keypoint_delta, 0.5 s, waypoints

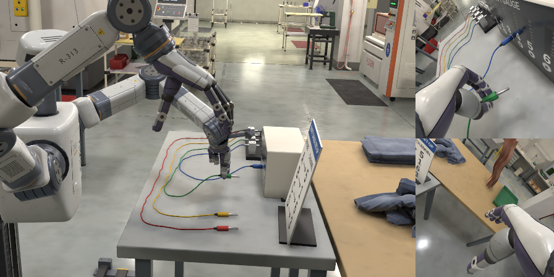R -20 251 860, 0 100 0, 99 0 11, 96, tips 15 -12 123, 21 106 124, 4 106 125, -13 107 122, -28 104 102. L 81 645 1633, 7 100 0, -6 0 -100, 10, tips 15 -33 124, 24 -57 125, 6 -58 125, -10 -42 56, -22 -41 51. Base. Camera 1562, 1 30 95, 100 -3 0

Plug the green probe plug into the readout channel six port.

R500500500 L565509496503499510500500491t501483495i498508497m499507496r500500500l501500500 B500500500
